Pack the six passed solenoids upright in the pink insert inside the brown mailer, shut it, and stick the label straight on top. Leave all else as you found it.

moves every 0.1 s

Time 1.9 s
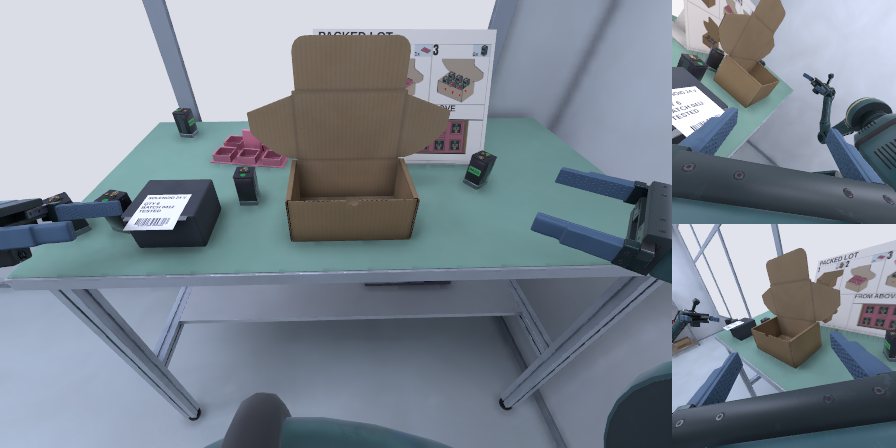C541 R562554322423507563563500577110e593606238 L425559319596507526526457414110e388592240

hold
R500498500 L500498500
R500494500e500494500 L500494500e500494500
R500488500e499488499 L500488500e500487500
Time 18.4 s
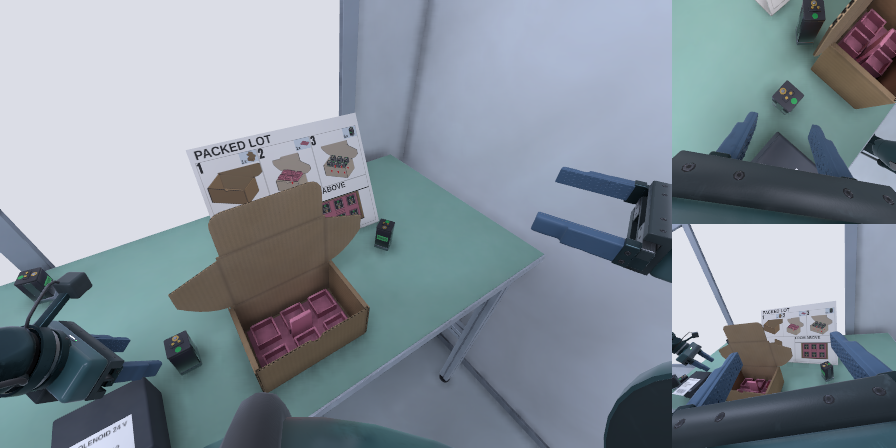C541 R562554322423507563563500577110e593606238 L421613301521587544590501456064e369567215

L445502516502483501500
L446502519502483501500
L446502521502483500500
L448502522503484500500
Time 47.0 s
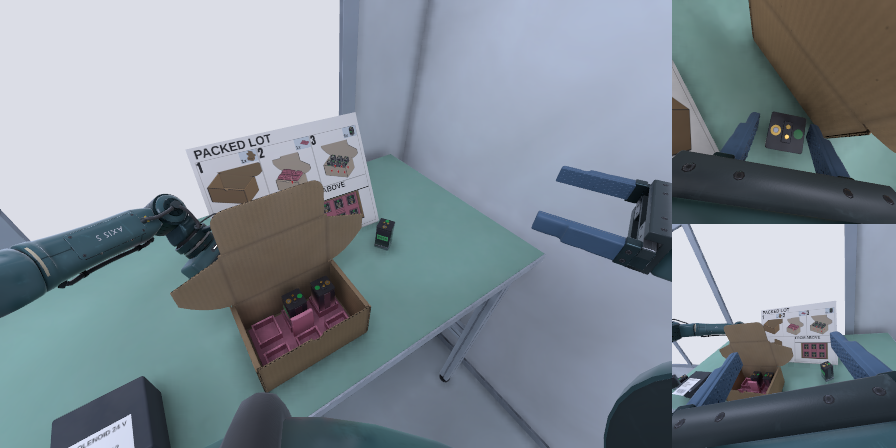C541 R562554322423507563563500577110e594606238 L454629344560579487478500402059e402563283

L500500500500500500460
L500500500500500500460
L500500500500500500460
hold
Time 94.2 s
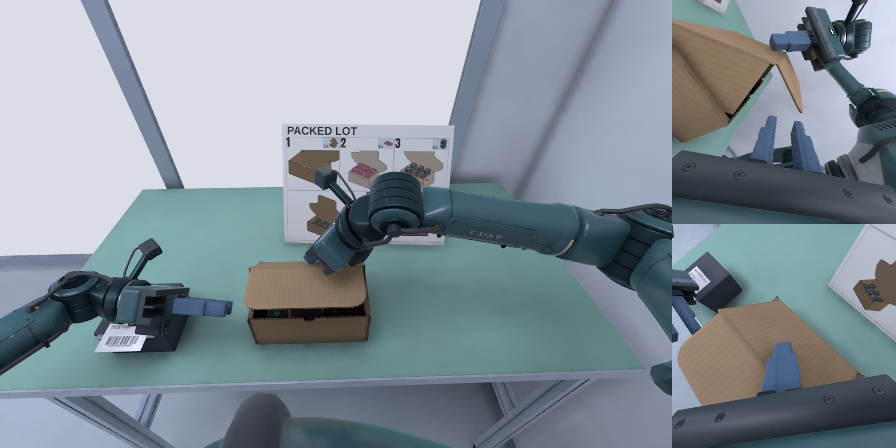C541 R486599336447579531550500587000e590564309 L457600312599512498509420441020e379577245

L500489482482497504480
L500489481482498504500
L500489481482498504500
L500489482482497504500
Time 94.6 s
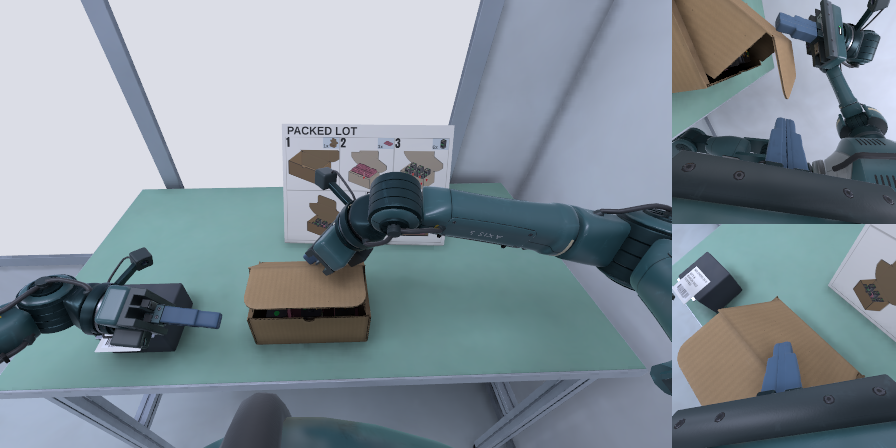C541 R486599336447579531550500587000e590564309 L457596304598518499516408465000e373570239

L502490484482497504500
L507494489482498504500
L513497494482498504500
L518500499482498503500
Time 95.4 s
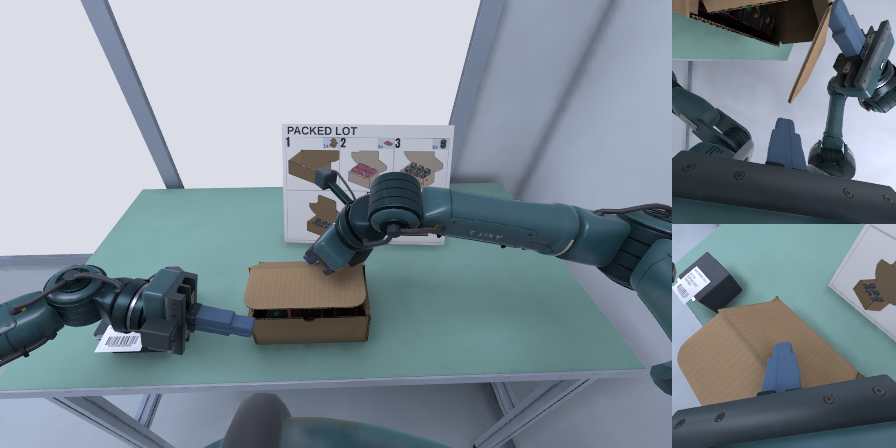C542 R486599336447579531550500587000e590564309 L470595302596526495527405516000e373567245

L521503504484498504500
L517503503488498503500
L511502502492499502500
L505501501496499501500
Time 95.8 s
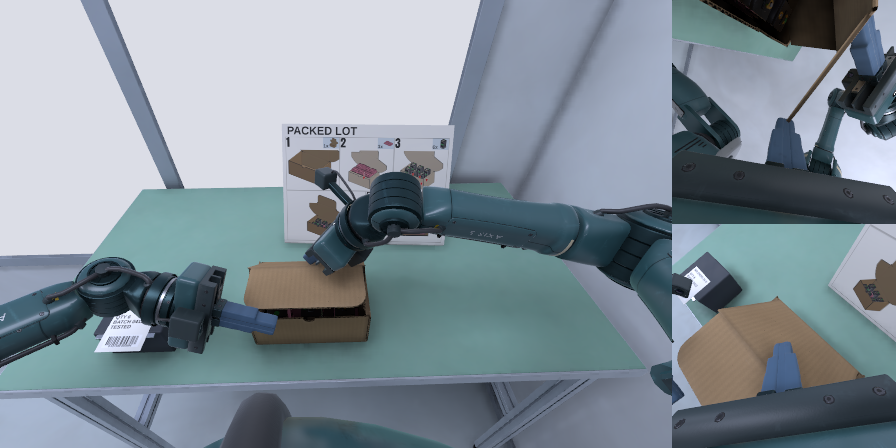C542 R486599336447579531550500587000e590564309 L477596303595529492530411534000e376567252

hold
L500500500
hold
L500500501
L500499505499500500500
L500499509
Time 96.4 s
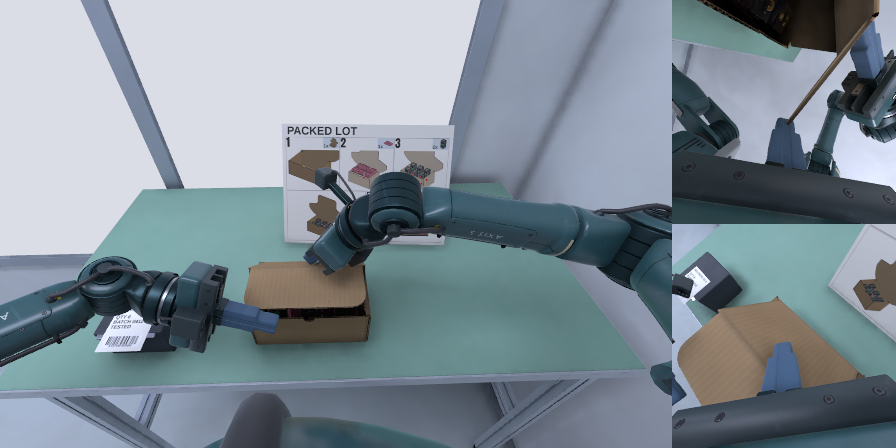C541 R486599336447579531550500587000e590564309 L478596304595529493530411535000e377567252

L500499510
L500501509
L500508507503500500500
R500501499 L500517506506500500500e503505502
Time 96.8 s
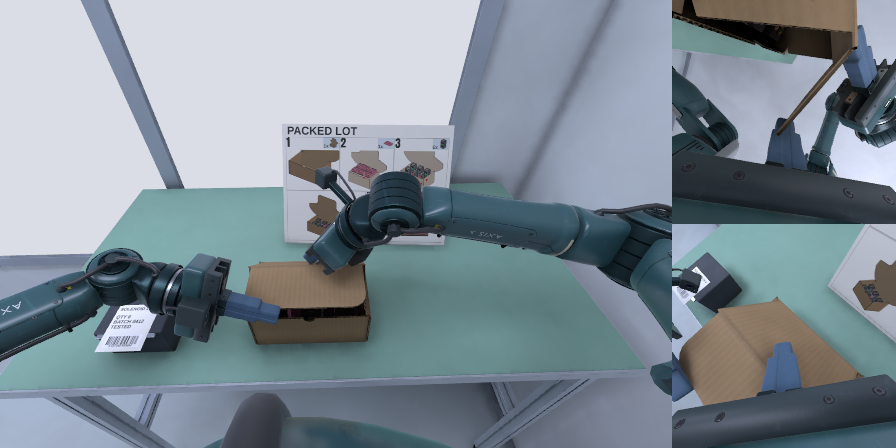C541 R486599337447579531550500587000e590564309 L478597308595529492530411535000e378568255

L500523508509500500500
L500526510511500500500
L500525513512499500500
L500524516512499501500
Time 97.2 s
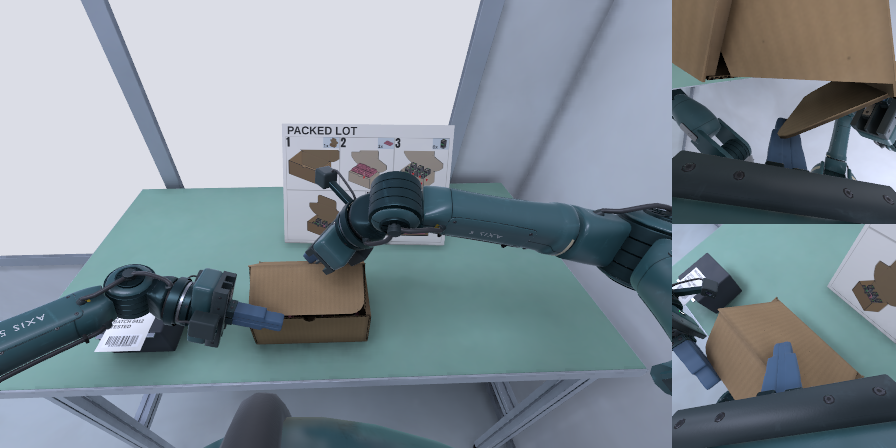C541 R486599337447579531550499587000e590564309 L478606310595530496530408524000e381572255

L499521519512500501500
L499517521511500500500
R500503497 L499510520509499500500
R500505494 L499503516
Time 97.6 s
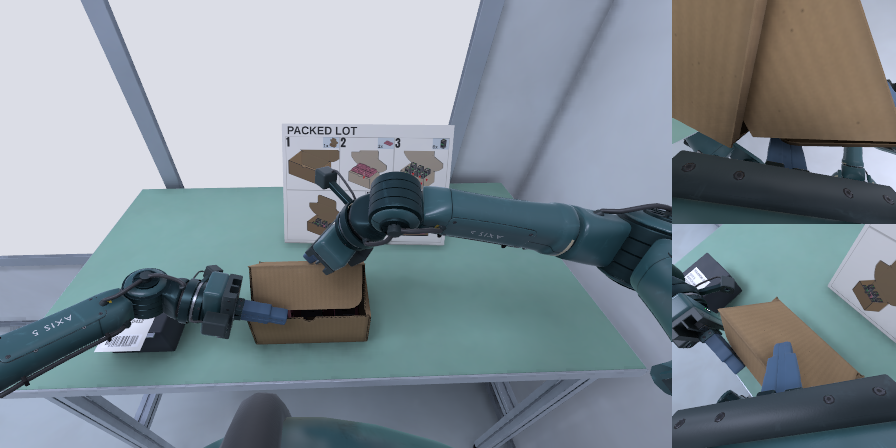C542 R486599336447578531550500587000e590564309 L477614318595531501531405508000e385577257

R500508491
R500510490 L500499503501500500500
R500510491 L500500496
R500510491 L500500492
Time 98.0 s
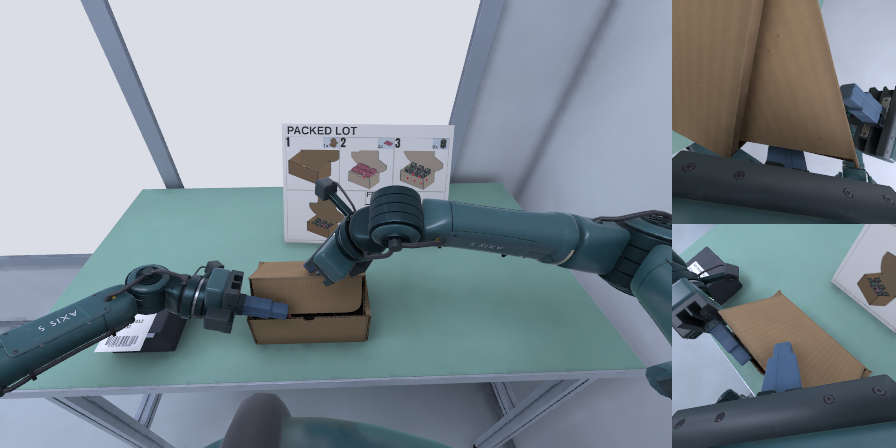C542 R486602333447579531550500587000e591566308 L477614320595531502531405506000e386577258

R500509491 L500500489
R500510491 L499499488500500500528
R500515489 L493497485500499500500
R500517490 L484494484500497500500
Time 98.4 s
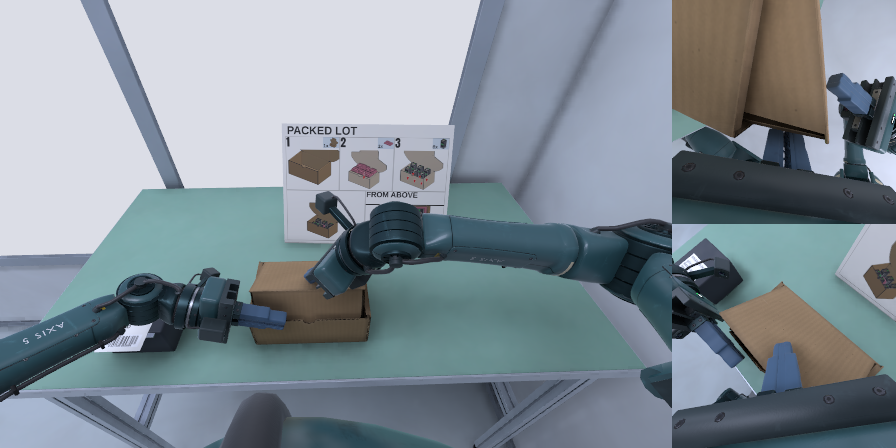C542 R487606330447578531550500587000e591569306 L476614315595531503531405506008e383576254

R500519490 L472493486501492500500
R500520491e501506496 L462494490501486500500
R500520493 L457496491501482500500
R501520495 L456496493501481500500
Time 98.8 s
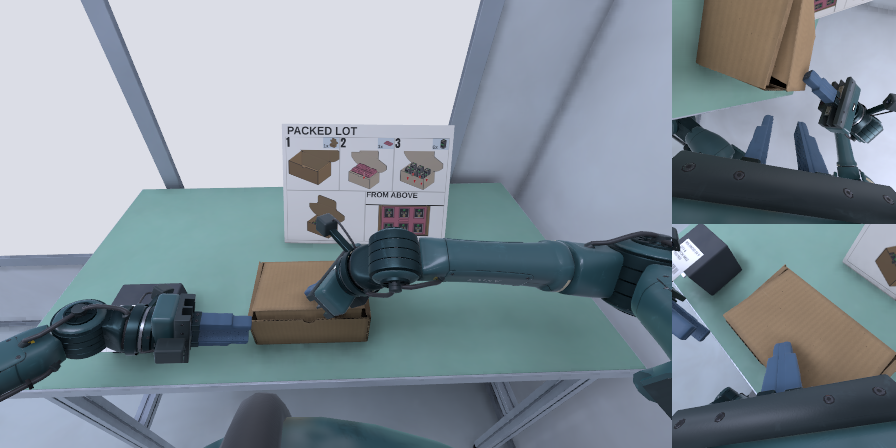C541 R487614328446578531550500587000e592572304 L461611310593531521529405511028e373571238

R501516497 L456497493501481500500
R501511498 L455497494501481499500
R500506499 L455497493501481499500
R500502500 L455496493501481500500
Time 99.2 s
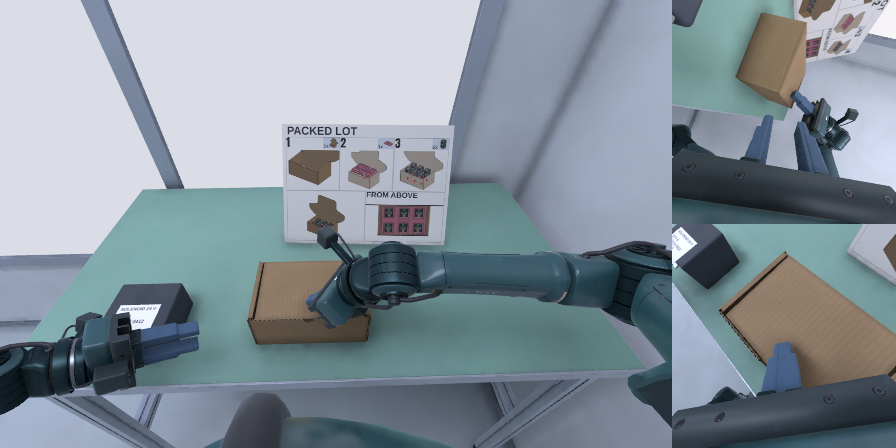C541 R487619327446578531550500587000e592574303 L442610307583530546525405517028e367562219

R501492501 L455496493502481500500
R504481504 L454497494502481500500
R514474515 L453497494501481500500
R524475526 L454496493501481500500
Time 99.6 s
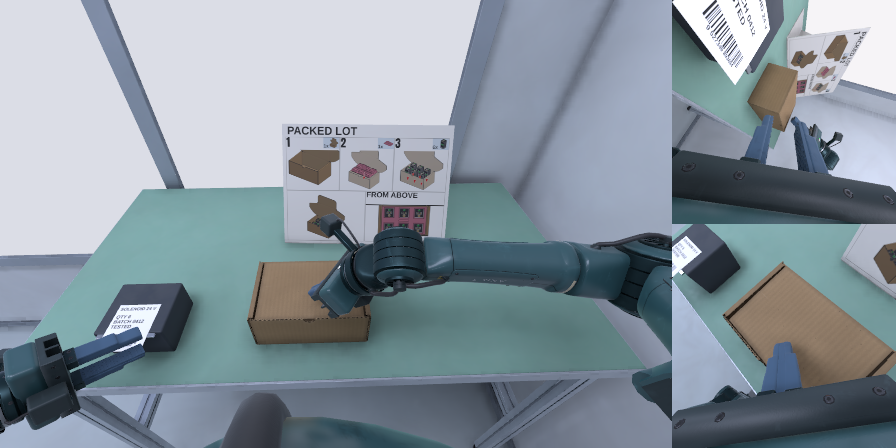C541 R490612329447579531550500587000e594570304 L422608303567530568520404522028e366549208

R530479533 L456496493502481500500
R531483533 L458496494502482500500
R524489526 L466497496501486500500
R517492518 L476499497501490500500
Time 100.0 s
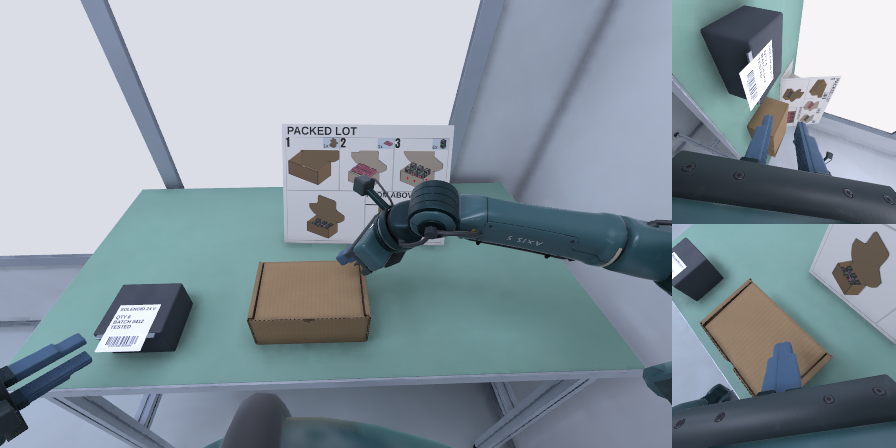C541 R500605341447579530550500587000e602562301 L406607300550529582515404524028e366536206

R508496509 L488500499
hold
hold
hold
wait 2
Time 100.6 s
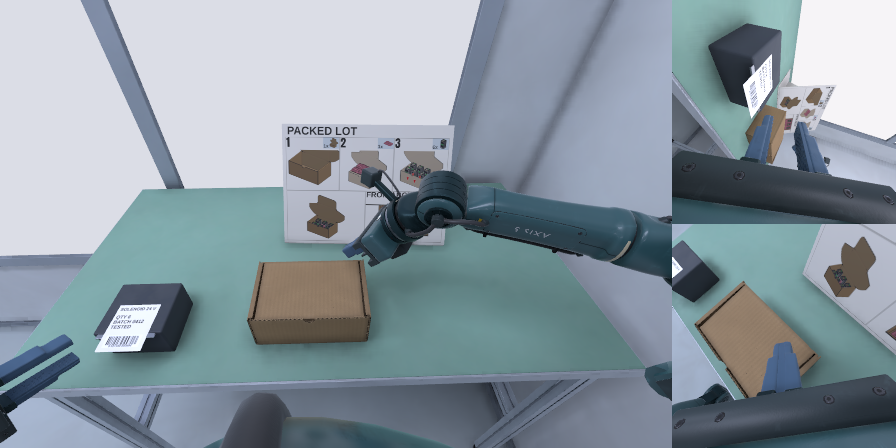C541 R503604345447579530550500587000e603561300 L402607300545528585513404524028e366535205

L500500499
L501500499
hold
hold
hold
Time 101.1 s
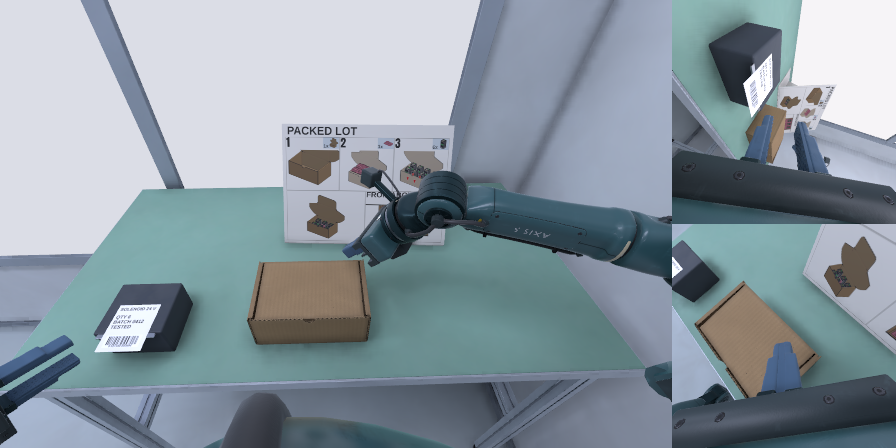C541 R503604344447579530550500587000e603561300 L402607300545528585513404524028e366535205

L498506500502500499500
L496513501505500497500
L495521501509500495500
L494526501512500494500
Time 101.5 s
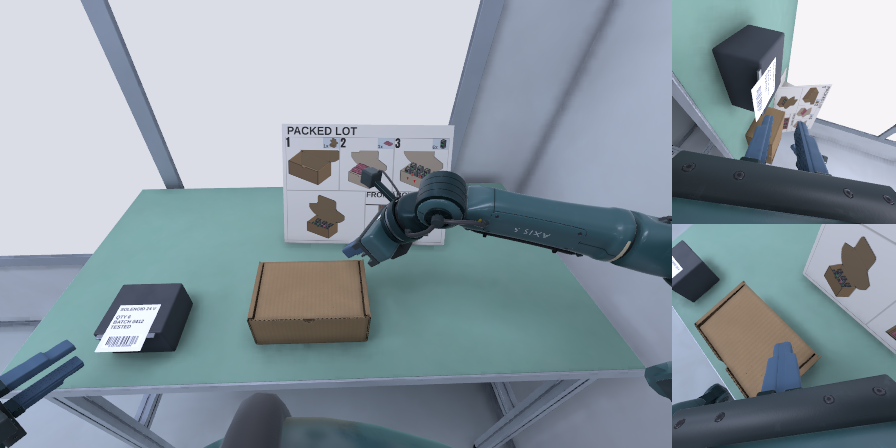C541 R503604344447579530550500587000e603561300 L401610300546522586510402519028e366543206

L494529503512500493500e505549506
Re501496501 L496528506511500494500
L503519513508500496500
L508511517504500498500
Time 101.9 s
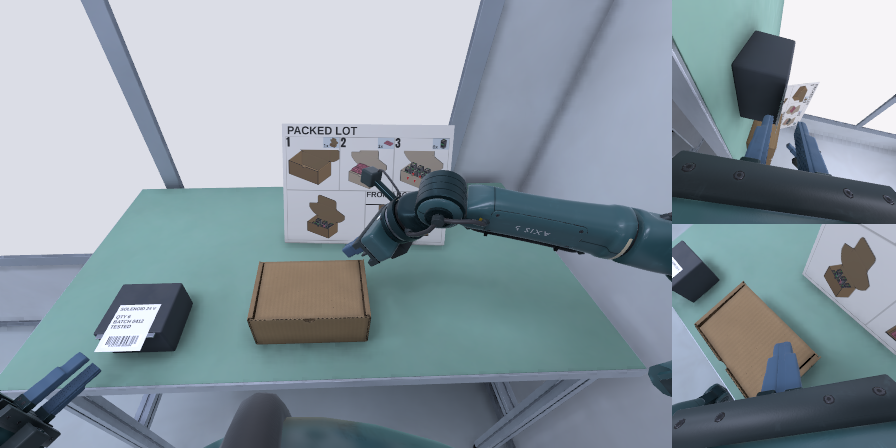C542 R503604345447579530550500587000e604560301 L399622302547503588501400503028e368562209

L509503518
L507501515
L503500508
R500500500 L501500502
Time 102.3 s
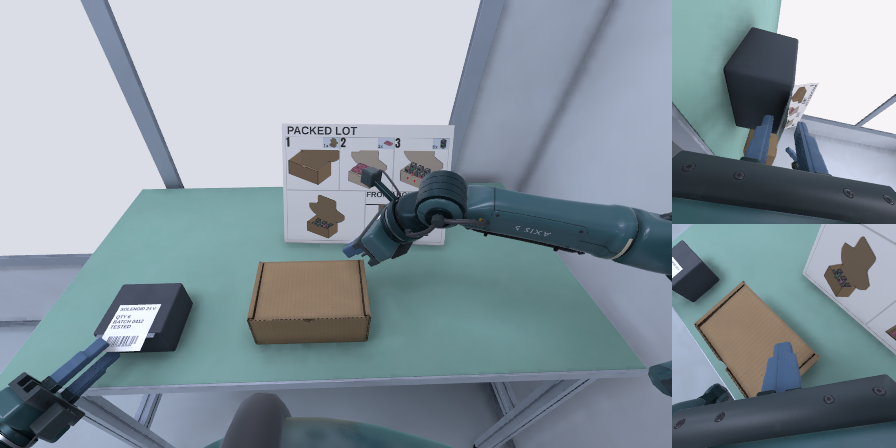C542 R503604344447579530550500587000e603560301 L403624309548500588500400500028e370567211

hold
L500500500500500500472
hold
hold
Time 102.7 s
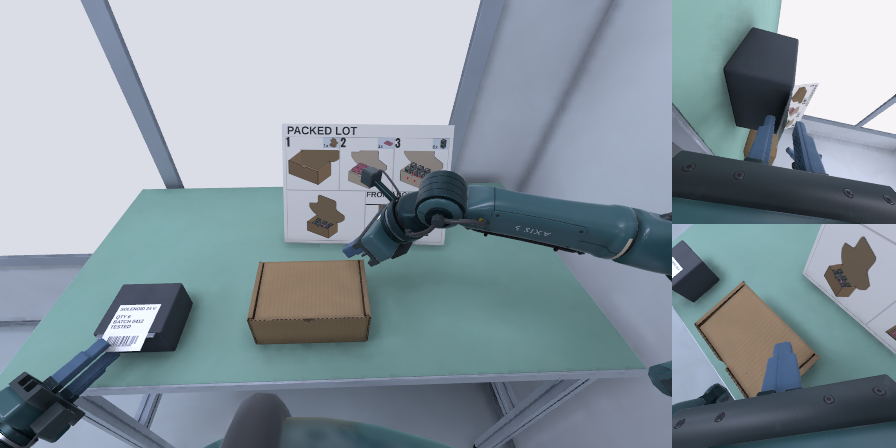C541 R503604344447579530550500587000e603560301 L403624309547500588500400500019e370567211

hold
hold
hold
hold
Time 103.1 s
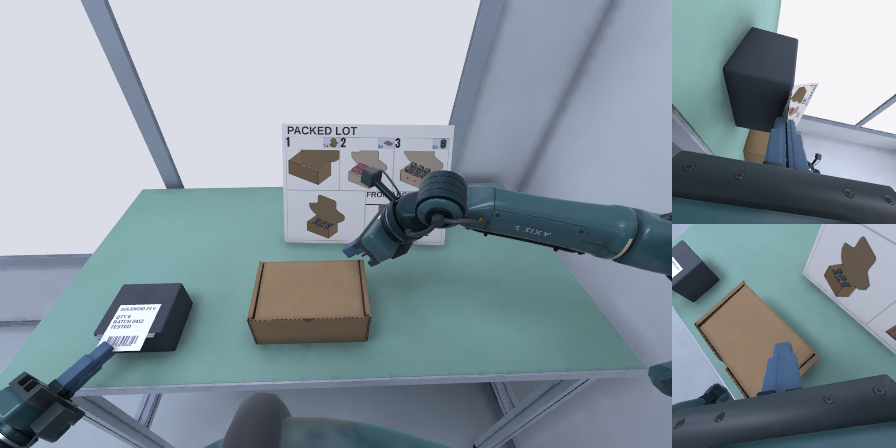C541 R503604345447579530550500587000e604560301 L403623309547500588500400500000e370567211

hold
L500499499
L501494493
L503487487
L511477484
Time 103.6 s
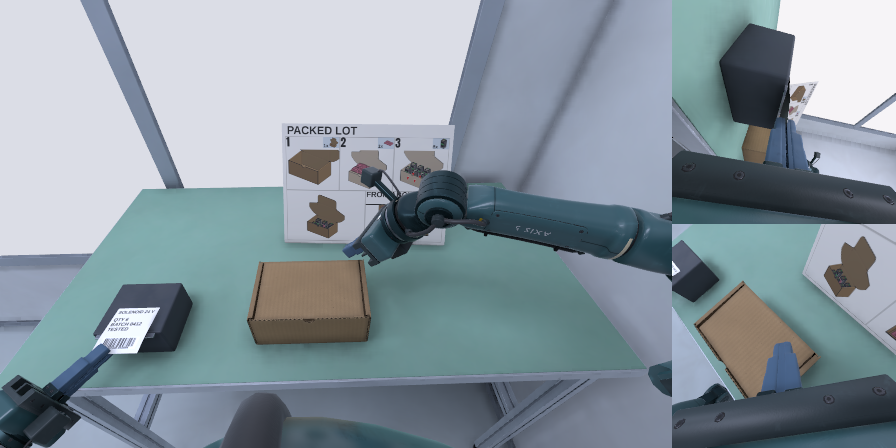C542 R504604344447579530550500587000e604560300 L403622307547501588500400501000e369564209

L521469488
L532468498499500500500
L539473507
L543476514499500499500
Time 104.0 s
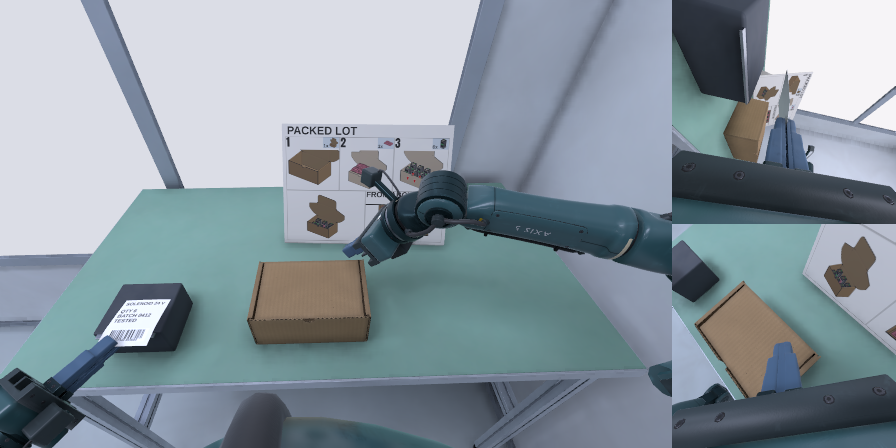C541 R503604345447579530550500587000e603560301 L416608305547502588500400502000e367556207

L544479516498500499500
L546483517498500500500
L546487517498499500500
L546492517497499500500e514541509
